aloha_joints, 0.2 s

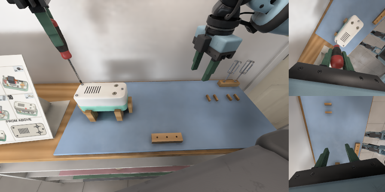R joints 143 56 -94 112 -70 101 -33, 440 -278 208, -1 0 -100, -100 0 1, 52. L joints 150 18 -101 64 -60 103 -32, 558 125 309, -1 -1 -100, -98 -19 2, 30. Torso joints 405. Base. Head -15 48. Camera 191 -20 428, 65 -17 -74, -26 -97 0
[2.620, 0.311, -1.759, 1.123, -1.049, 1.806, -0.553, 0.28, 2.491, 0.984, -1.636, 1.947, -1.216, 1.771, -0.582, 0.47, 0.405, 0.000, 0.000, 0.000, -0.260, 0.838]

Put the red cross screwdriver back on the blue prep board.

[2.634, 0.291, -1.753, 1.080, -1.041, 1.834, -0.549, 0.16, 2.490, 0.984, -1.636, 1.946, -1.216, 1.770, -0.582, 0.47, 0.405, 0.000, 0.000, 0.000, -0.260, 0.838]
